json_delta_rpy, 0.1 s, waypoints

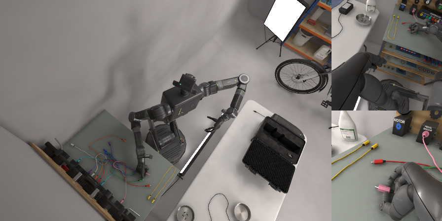R 295 -474 -1, 46 26 -85, 57 -82 6, 6, tips 17 33 106, 18 61 109, 6 45 61, -10 44 55, -22 43 49. L 235 135 258, -63 -41 -66, -71 65 27, 96, tips 15 12 123, 21 -106 124, 4 -106 125, -13 -107 122, -28 -104 102. Base. Camera 539 -696 1720, -35 35 -87, 53 84 13

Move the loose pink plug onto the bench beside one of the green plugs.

{"right": {"position": {"x": 0.7, "y": 0.1, "z": 1.0}, "rotation": {"roll": 0.1, "pitch": 0.0, "yaw": -0.2}, "grip": 0.17, "thumb": {"thumb_x": -1.0, "thumb_y": -7.7, "thumb_z": 1.1}, "index": {"index_x": -1.0, "index_y": 7.7, "index_z": -1.6}, "middle": {"middle_x": 0.0, "middle_y": -1.6, "middle_z": 7.7}, "ring": {"ring_x": 0.0, "ring_y": -2.6, "ring_z": 5.1}, "little": {"little_x": 1.0, "little_y": -3.1, "little_z": 6.1}}, "left": {"position": {"x": 0.6, "y": -0.5, "z": 0.0}, "rotation": {"roll": 0.5, "pitch": -0.3, "yaw": -0.2}}, "base": {"forward": 0.1, "left": -0.1, "turn_left": 0.0}}
